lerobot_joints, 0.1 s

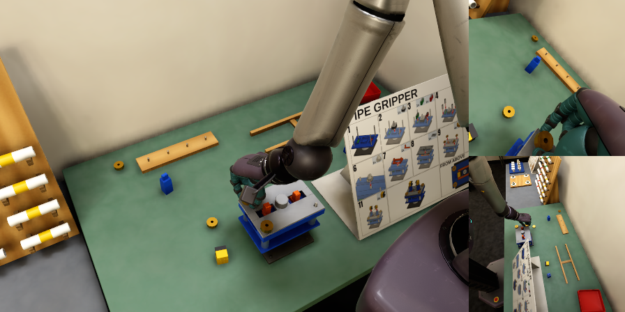R joints 12 51 26 129 27 -39 -32, 448 88 125, 0 0 -100, 100 7 0, 9, tips 15 30 124, 16 64 126, 6 44 66, -10 40 59, -21 40 53. Torso joints 825. Camera 64 432 807, 53 -43 -73, -63 -78 0
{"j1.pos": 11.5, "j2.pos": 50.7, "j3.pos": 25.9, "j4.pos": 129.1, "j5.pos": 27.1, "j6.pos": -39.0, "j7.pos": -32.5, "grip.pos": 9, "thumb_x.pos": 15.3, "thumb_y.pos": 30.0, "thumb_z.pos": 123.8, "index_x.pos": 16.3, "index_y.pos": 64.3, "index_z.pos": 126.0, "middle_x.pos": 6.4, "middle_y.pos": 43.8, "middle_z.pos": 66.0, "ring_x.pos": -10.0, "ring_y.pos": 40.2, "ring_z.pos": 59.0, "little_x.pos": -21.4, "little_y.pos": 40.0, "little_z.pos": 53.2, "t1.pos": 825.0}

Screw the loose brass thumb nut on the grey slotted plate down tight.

{"j1.pos": 1.8, "j2.pos": 51.8, "j3.pos": 27.1, "j4.pos": 125.1, "j5.pos": 59.9, "j6.pos": -49.5, "j7.pos": -26.5, "grip.pos": 0, "thumb_x.pos": 16.2, "thumb_y.pos": 38.0, "thumb_z.pos": 121.8, "index_x.pos": 17.3, "index_y.pos": 50.3, "index_z.pos": 122.0, "middle_x.pos": 6.4, "middle_y.pos": 43.8, "middle_z.pos": 63.0, "ring_x.pos": -10.1, "ring_y.pos": 41.0, "ring_z.pos": 57.6, "little_x.pos": -21.3, "little_y.pos": 40.7, "little_z.pos": 51.8, "t1.pos": 825.7}
